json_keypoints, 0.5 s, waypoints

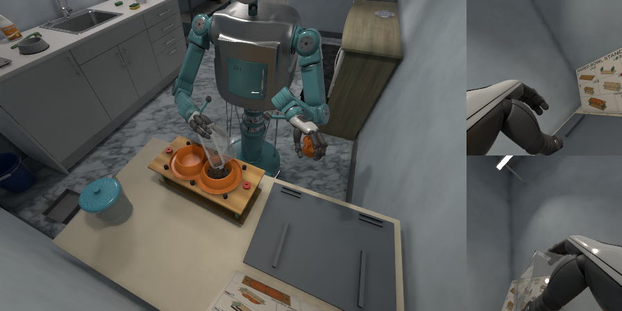R 584 64 294, 25 94 -21, 73 -5 68, 94, tips 15 -10 123, 20 102 125, 4 96 126. L 512 369 240, 53 36 -77, -36 -72 -59, 52, tips 15 -13 124, 21 -80 125, 4 -80 125. Base. Camera 1029 344 787, -59 -28 -76, -40 91 -3
{"right": {"points": [553.0, -49.2, 319.5, 541.6, 66.8, 255.6, 625.5, 61.4, 333.3], "thumb": [14.9, -10.3, 123.1], "index": [20.3, 102.4, 125.2], "middle": [3.6, 95.9, 125.8]}, "left": {"points": [448.1, 325.8, 332.2, 498.6, 343.4, 218.9, 524.8, 395.1, 261.6], "thumb": [14.8, -13.1, 124.3], "index": [21.3, -80.0, 125.5], "middle": [4.1, -80.2, 125.0]}, "base": [0.0, 0.0, 0.000]}

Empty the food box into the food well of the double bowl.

{"right": {"points": [555.6, -44.1, 332.1, 543.9, 60.7, 256.3, 605.2, 75.9, 332.7], "thumb": [14.9, 3.9, 126.1], "index": [19.2, 93.8, 127.3], "middle": [4.4, 83.7, 124.8]}, "left": {"points": [448.2, 325.7, 331.9, 498.7, 343.3, 218.6, 524.9, 394.9, 261.1], "thumb": [14.8, -13.5, 124.2], "index": [21.5, -79.8, 125.4], "middle": [4.1, -79.5, 124.9]}, "base": [0.1, 0.0, 0.000]}
